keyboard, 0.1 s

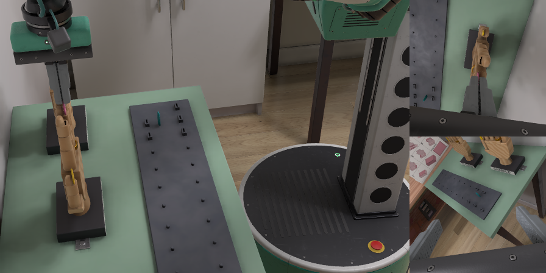R -66 526 1306, -24 55 -80, -80 36 49, 110. L -226 522 770, -1 100 0, -98 -1 -20, 1. Base. Camera 787, 0 62 79, 100 0 0

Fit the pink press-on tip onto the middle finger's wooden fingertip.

L> a1 x1
